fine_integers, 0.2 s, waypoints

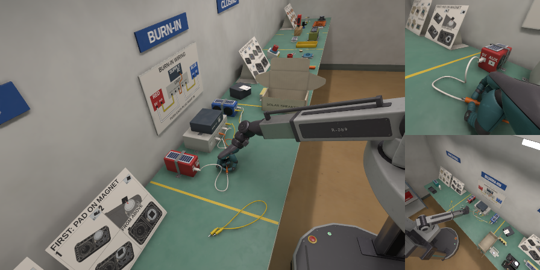R 640 -127 2, -8 47 -88, 99 17 0, 0, tips 18 37 105, 19 56 104, 7 33 71, -8 29 65, -17 31 57. Base. Camera 452 616 785, 29 -76 -58, -96 -25 -15
64020,-12652,187,-17527,-20853,-4511,0,1766,3663,10478,1911,5626,10383,690,3254,7094,-756,2879,6451,-1683,3068,5677,0,0,0

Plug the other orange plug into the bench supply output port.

63892,-12688,110,-17528,-20853,-4511,31,1765,3661,10430,1911,5627,10334,687,3261,7118,-711,2878,6402,-1608,3074,5719,5,-1,0
